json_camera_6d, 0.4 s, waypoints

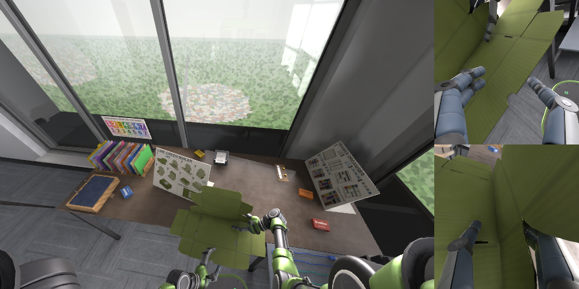R 121 448 883, -79 -4 61, 30 -89 34, 51, tips 0 -55 152, 12 14 146, -12 13 147. L -10 598 756, 54 -8 84, 36 92 -15, 72, tips 0 45 145, 12 -44 147, -12 -44 147. Base. Camera 974, 0 -73 -69
{"right": {"position": [0.121, 0.448, 0.883], "rotation": [-0.530, -0.446, -0.721, 0.297, -0.894, 0.335], "gripper": 0.051, "thumb": [0.000, -0.055, 0.152], "index": [0.012, 0.014, 0.146], "middle": [-0.012, 0.013, 0.147]}, "left": {"position": [-0.010, 0.598, 0.756], "rotation": [0.762, -0.385, -0.520, 0.363, 0.920, -0.148], "gripper": 0.072, "thumb": [0.000, 0.045, 0.145], "index": [0.012, -0.044, 0.147], "middle": [-0.012, -0.044, 0.147]}, "base": [0.000, 0.000, 0.000]}

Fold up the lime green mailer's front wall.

{"right": {"position": [0.121, 0.451, 0.884], "rotation": [-0.537, -0.436, -0.722, 0.297, -0.899, 0.323], "gripper": 0.049, "thumb": [0.000, -0.056, 0.152], "index": [0.012, 0.009, 0.145], "middle": [-0.012, 0.013, 0.146]}, "left": {"position": [-0.003, 0.558, 0.753], "rotation": [0.758, -0.294, -0.583, 0.334, 0.942, -0.041], "gripper": 0.072, "thumb": [0.000, 0.045, 0.145], "index": [0.012, -0.044, 0.147], "middle": [-0.012, -0.044, 0.147]}, "base": [0.000, 0.000, 0.000]}
